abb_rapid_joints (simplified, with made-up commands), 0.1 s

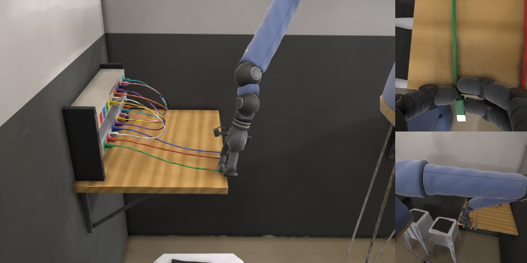R joints 73 75 -122 120 -28 -28 -152, 494 -427 850, 25 14 -96, 1 -99 -14, 4, tips 0 -17 157, 15 4 158, -15 14 159. Torso joints 931. Base. Camera 593 594 1557, 0 -88 -47, -100 -1 1
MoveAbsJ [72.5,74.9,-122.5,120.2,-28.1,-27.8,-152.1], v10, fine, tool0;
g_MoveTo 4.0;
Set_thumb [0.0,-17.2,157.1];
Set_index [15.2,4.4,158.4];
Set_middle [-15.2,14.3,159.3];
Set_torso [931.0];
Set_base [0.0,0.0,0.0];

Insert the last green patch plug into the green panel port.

MoveAbsJ [72.4,74.7,-122.5,120.1,-28.1,-27.8,-152.0], v20, fine, tool0;
g_MoveTo 0.0;
Set_thumb [0.0,-11.8,155.3];
Set_index [15.2,1.5,156.7];
Set_middle [-15.2,8.4,157.3];
